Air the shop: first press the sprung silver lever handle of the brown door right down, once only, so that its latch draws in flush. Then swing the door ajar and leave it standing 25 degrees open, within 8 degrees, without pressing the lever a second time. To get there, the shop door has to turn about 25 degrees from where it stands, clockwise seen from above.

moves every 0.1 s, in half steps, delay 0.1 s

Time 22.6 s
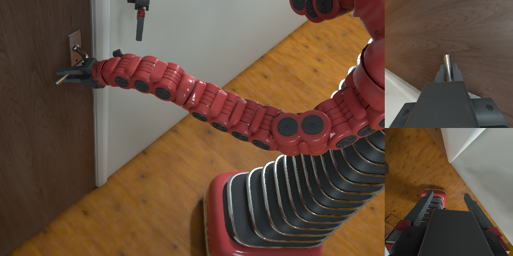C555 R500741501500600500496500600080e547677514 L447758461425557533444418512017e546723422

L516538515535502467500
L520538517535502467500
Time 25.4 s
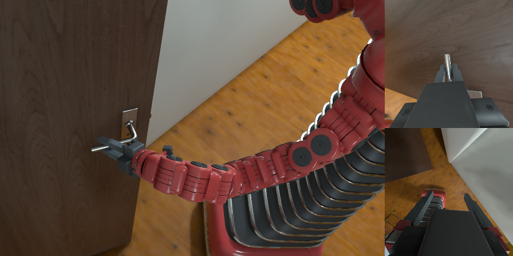C555 R500741501500600500496500600080e547677514 L482751402430545555479413545017e569746380

L501502502
hold
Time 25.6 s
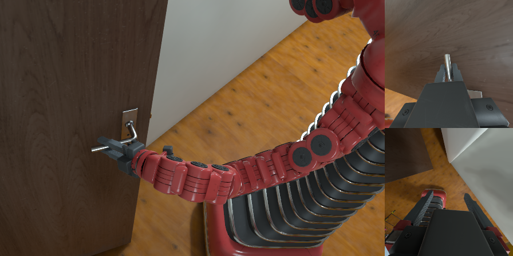C555 R500742501500600500496500600080e547677514 L482751402430545555479413545017e569746380

L502502501497502503533
hold
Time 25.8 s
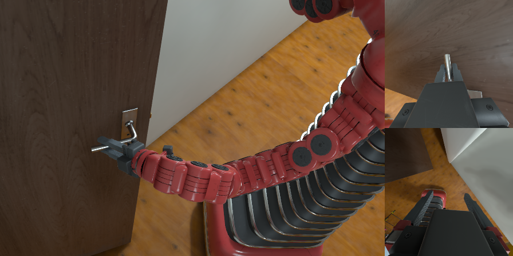C555 R500742501500600500496500600080e547677514 L482751402430545555479413545017e569746380

hold
hold
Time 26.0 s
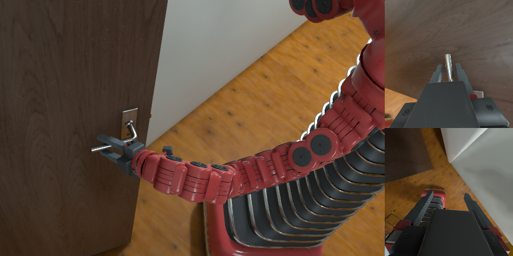C555 R500742501500600500496500600080e547677514 L482752402430545555480414546046e569746380

hold
hold
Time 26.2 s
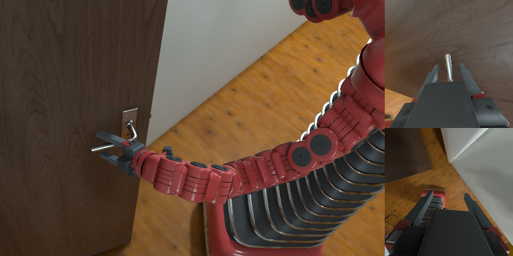C555 R500742501500600500496500600080e547677514 L482752402430545555481414546050e569746380

L505494497
L515482477
L531466453
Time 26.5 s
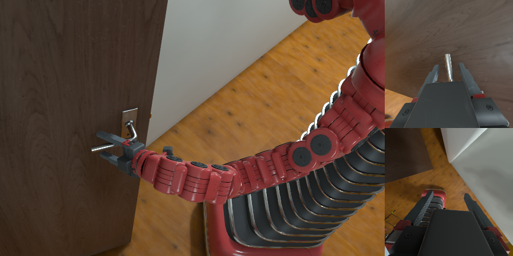C555 R500742501500600500496500600080e547677514 L482751402430545555481414547050e569746380

L546450426
L554440412
